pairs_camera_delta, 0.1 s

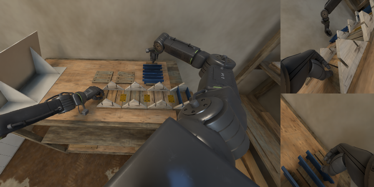R 88 -234 761, 0 64 77, -16 -76 63, 14, tips 13 26 104, 18 53 105, 3 52 105, -10 53 102, -24 54 92. L -222 17 619, 22 30 93, -48 86 -16, 0, tips 13 -30 105, 13 -49 105, 5 -37 62, -8 -34 56, -18 -33 50. Base. Head -44 50. Camera 526, 0 -64 -77

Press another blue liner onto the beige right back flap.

R: position x=+0 y=+6 z=+8 rotation rx=+0.3 ry=+0.3 rz=-0.1 grip=+1 thumb thumb_x=+0 thumb_y=+0 thumb_z=+0 middle middle_x=+0 middle_y=+0 middle_z=-1 ring ring_x=+0 ring_y=+0 ring_z=+0 little little_x=+0 little_y=+0 little_z=+0 | L: position x=+0 y=+3 z=+4 rotation rx=-0.1 ry=-0.1 rz=+0.1 grip=+11 thumb thumb_x=-2 thumb_y=+11 thumb_z=+2 index index_x=+0 index_y=+0 index_z=+0 middle middle_x=-1 middle_y=+0 middle_z=+0 ring ring_x=+0 ring_y=+0 ring_z=+0 little little_x=+0 little_y=+0 little_z=+0 | base forward=+0 left=+0 turn_left=+0.0
